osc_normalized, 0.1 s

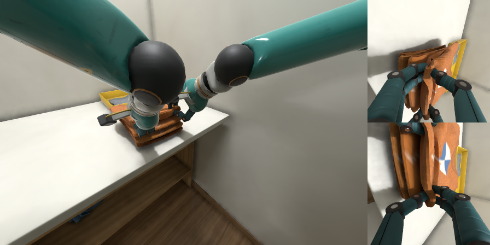R 566 -134 886, 70 32 -64, 61 20 77, 2, tips 0 -8 142, 12 10 145, -12 10 145. L 531 -15 886, 76 17 -63, 60 20 77, 2, tips 0 10 144, 12 -9 145, -12 -10 145. Base. Head -20 30. Camera 193 -31 1060, 81 -29 -50, -34 -94 0

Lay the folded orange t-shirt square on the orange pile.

[-0.011, -0.003, 0.000, 0.000, 0.000, 0.000, 1.00, 0.000, 0.000, 0.000, 0.000, 0.000, 0.000, 0.000, 0.000, 0.000, -0.011, 0.002, 0.002, 0.000, 0.000, 0.000, 1.00, 0.000, 0.000, 0.000, 0.000, 0.000, 0.000, 0.000, 0.000, 0.000, 0.000, 0.000, 0.000, 0.000, 0.000]
